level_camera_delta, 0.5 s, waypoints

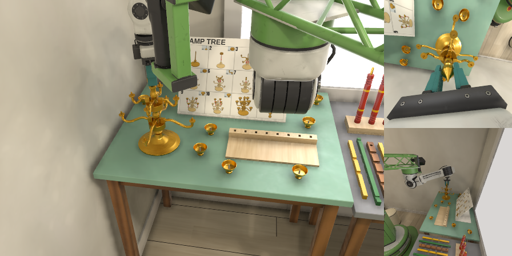R -147 508 969, 0 100 1, 18 1 -98, 29. Base. Camera 765, -2 59 81, 100 4 0

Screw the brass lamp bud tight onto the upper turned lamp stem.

R501500499500489500511 B500500500
